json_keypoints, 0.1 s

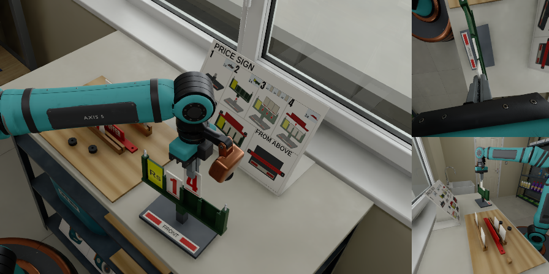R 476 -423 1110, -1 -5 -100, 100 5 -1, 3. Camera -50 -855 1954, 54 42 -73, 66 -75 6
{"arm": {"points": [476.7, -416.4, 1230.1, 464.4, -423.4, 1110.4, 487.1, -422.2, 1110.2]}}

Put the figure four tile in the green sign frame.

{"arm": {"points": [477.3, -423.2, 1226.9, 466.0, -425.9, 1107.0, 486.0, -424.8, 1106.8]}}
